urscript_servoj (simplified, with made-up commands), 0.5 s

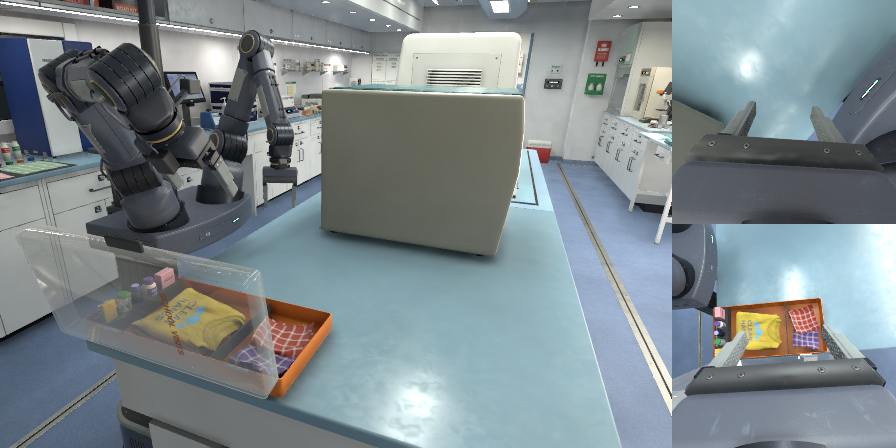R joints 45 32 28 49 1 107 -110, 468 -428 385, 1 59 -81, 100 -1 0, 108. L joints -21 15 -12 139 -24 31 -30, 286 160 160, 0 -9 -100, -87 -49 4, 79. Torso joints 595. Base. Camera 954 -1008 579, -35 87 -34, 93 38 2
right: servoj([0.7925, 0.5567, 0.4860, 0.8619, 0.0162, 1.8699, -1.9223])
right: rq_move(5)
left: servoj([-0.3598, 0.2684, -0.2023, 2.4198, -0.4144, 0.5333, -0.5275])
left: rq_move(71)
set_torso([0.595])
set_base([0.000, 0.000, 0.0000])

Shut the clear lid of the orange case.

set_base([-0.008, -0.009, 0.0000])
